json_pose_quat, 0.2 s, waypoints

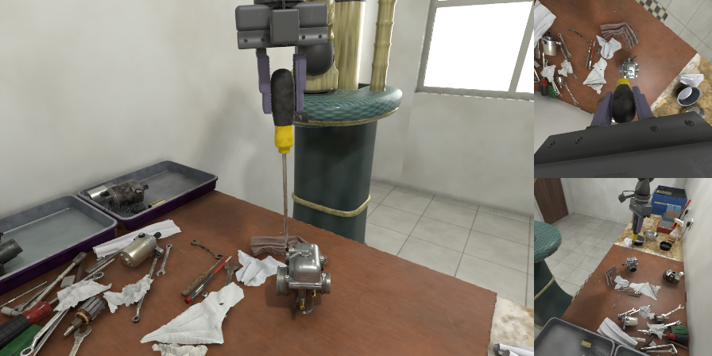R 560 242 351, -1 2 -100, -69 72 2, 33. Camera 923 502 437, -71 -57 -41, -62 79 -3
{"arm": {"position": [0.560, 0.242, 0.351], "rotation": [0.001, 0.371, -0.928, -0.012], "gripper": 0.033}}

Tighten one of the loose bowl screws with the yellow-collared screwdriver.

{"arm": {"position": [0.561, 0.242, 0.353], "rotation": [-0.001, 0.564, -0.826, -0.014], "gripper": 0.024}}
